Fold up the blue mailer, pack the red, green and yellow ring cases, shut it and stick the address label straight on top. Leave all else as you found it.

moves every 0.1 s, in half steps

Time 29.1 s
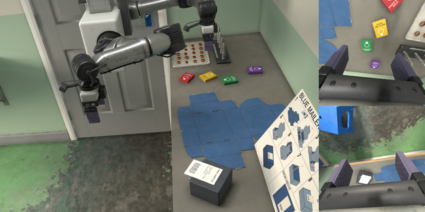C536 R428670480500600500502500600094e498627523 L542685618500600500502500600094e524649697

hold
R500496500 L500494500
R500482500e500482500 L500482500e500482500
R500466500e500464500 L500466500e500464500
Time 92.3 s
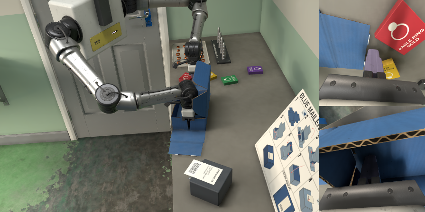C536 R512738532501600499520501598000e430685522 L526736618501600500519499598000e538652690

hold
hold
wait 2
L498500504
L497502505
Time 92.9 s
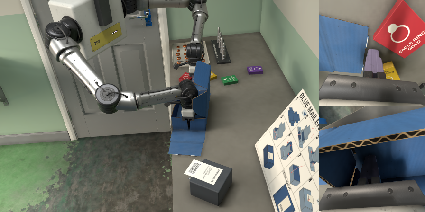C536 R512738532501600499520501598000e430685522 L526737618500600500519500598000e537653690

L495502507
hold
hold
hold
L501510502500502500500
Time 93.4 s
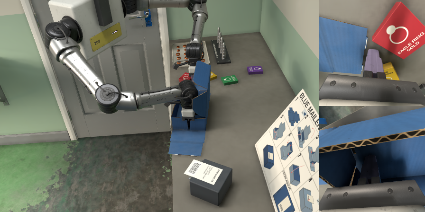C536 R512738532501600499520501598000e430685522 L525737619500600500519500598000e537653690

L502518499
L499514496
L496506493
L497504490
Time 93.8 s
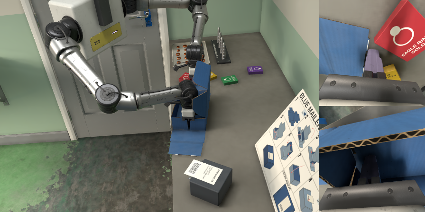C536 R512738532501600499520501598000e430685522 L525739618500600500520500598000e537654689

L497502487
L495502488
L497498490
L495486488
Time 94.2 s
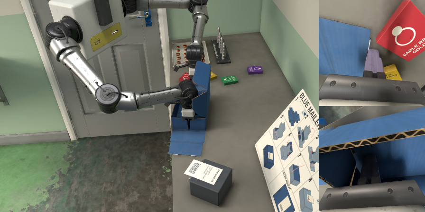C536 R512738532501600499520501598000e430685522 L525739617500600501520499598000e538654688

L495470488
L494458481
L493456477
L491456468
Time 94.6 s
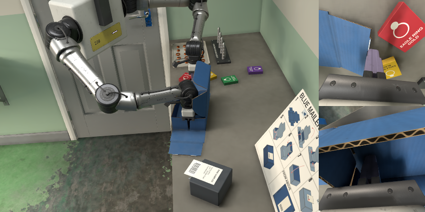C536 R512738532501600499520501598000e430685522 L525731615500600502521498598000e538651688

L489456459494498500500
L487464448484498503500e503486482
L485478436471498506500e501498492
L484496432464498507500e499514496
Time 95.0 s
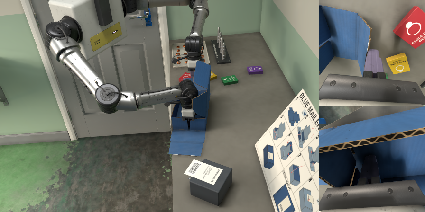C536 R512738532501600499520501598000e430685522 L523724605497599490520511597000e539648685

L483512443465500506500e497526500
L490528467473500505500e497526505
L495546491484500503500
L498556504493498501500
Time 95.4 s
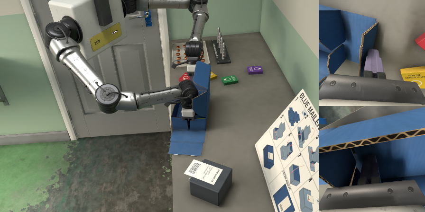C536 R512738532501600499520501598000e430685522 L522730599495596474520526594000e538653685

L498550507
L498524504500500500500
L496490498504502499500
L495462488514500498500
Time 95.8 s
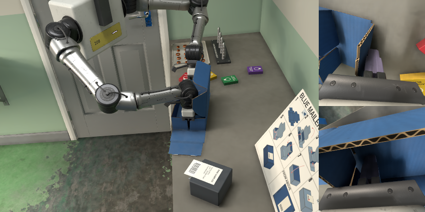C536 R512738532501600499520501598000e430685522 L522733599495597476520525595000e537656685

L492440478523500496500
L490434467529500494500
L489438459533500493540
L489450457535500492540e497456400
